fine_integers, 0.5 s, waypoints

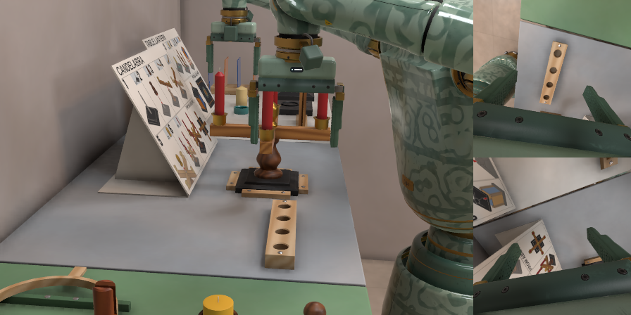R 517 -339 202, 0 0 -100, -94 34 0, 110. L 517 341 200, 0 0 -100, 97 -25 0, 110. Base. Camera 732 1191 432, -14 -95 -29, -99 14 1
51704,-33940,20171,-18010,25689,-18,10974,51699,34061,19998,-24832,-19235,57,10985,0,0,0

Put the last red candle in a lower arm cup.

done
